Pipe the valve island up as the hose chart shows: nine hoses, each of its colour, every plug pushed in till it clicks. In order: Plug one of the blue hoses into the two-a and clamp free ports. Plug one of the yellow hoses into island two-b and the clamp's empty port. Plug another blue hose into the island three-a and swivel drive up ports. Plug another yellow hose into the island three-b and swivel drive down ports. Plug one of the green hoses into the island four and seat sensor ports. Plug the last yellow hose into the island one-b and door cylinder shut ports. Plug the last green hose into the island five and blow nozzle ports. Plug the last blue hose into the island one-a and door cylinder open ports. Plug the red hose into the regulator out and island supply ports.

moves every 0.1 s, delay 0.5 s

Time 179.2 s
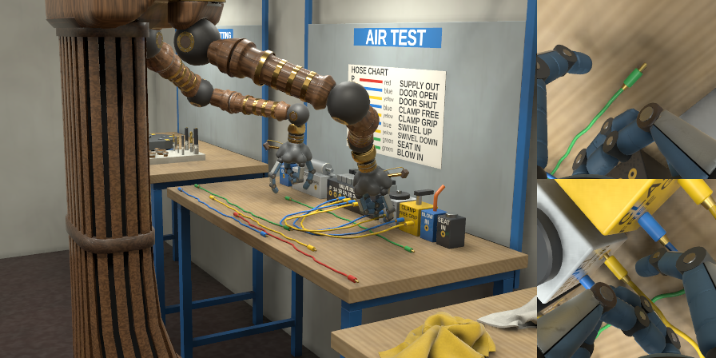C512 R593650817531592525417539461000t500535615i527501674m500492639r473501676e549547704 L523646912492599515451483586000t500464614i565500679m500507638r435500679e434561945

hold
Rt500500506
Rt500500507m500492489
hold
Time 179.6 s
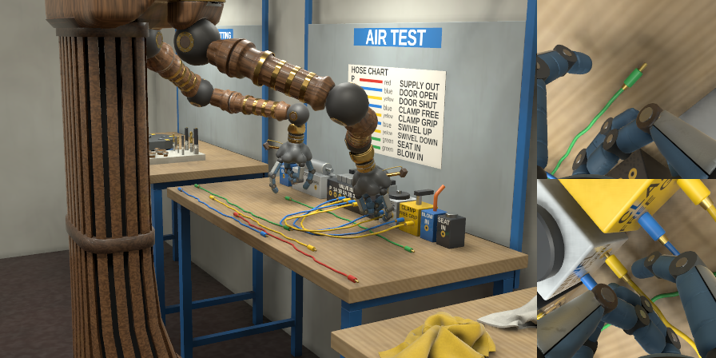C512 R593649817532591526417540461000t500535615i522500677m500493640r478500677e549548703 L523646912492599515451483586000t500464615i565500679m500507639r435500679e434561945

hold
Ri493500500r507500500
Rt500499505
Ri492500499r509500498
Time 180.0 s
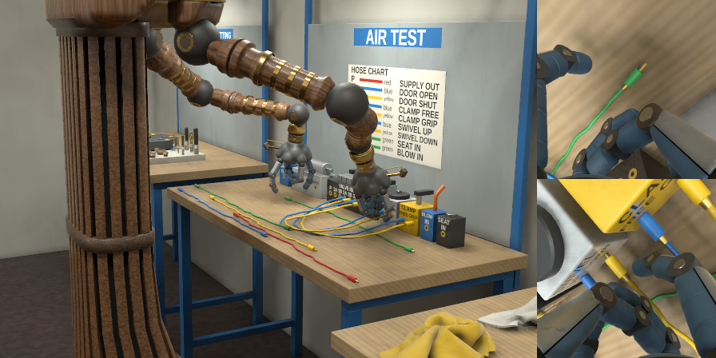C512 R593649817532591526417540461000t500535615i523500678m500492639r478500679e549548703 L523646912492599515451483586000t500464615i565500679m500507639r435500679e434561945

Ri490500497r511500496
Ri489500495r512500495
Rt500500506i489500495r511500495
Rt500500507i488500494r512500494
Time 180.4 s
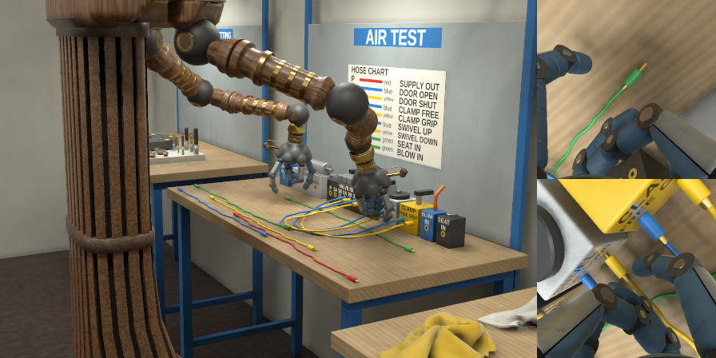C512 R593649817532591526417540461000t500535615i522500679m500493640r479500679e549548703 L523646912492599515451483586000t500464614i565500679m500507638r435500679e434561945

Rm500492488r513499493
Rr514499492
Rr515499490
Rt500499505r515499490
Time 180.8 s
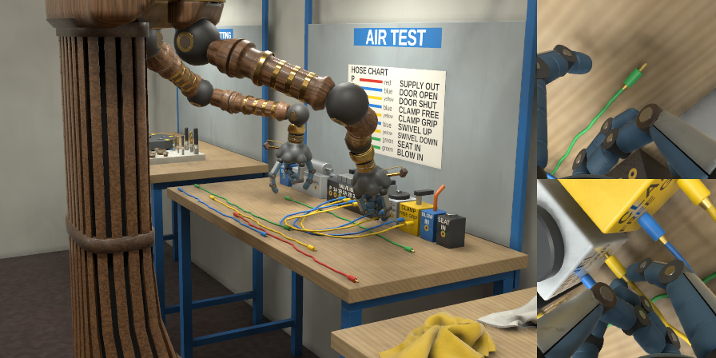C512 R593649817532591526417540461000t500534615i513500678m500492639r489500677e549548703 L523646912492599515451483586000t500464615i565500679m500507639r435500679e434561945

Rm500492488
hold
R500499501
R502498502
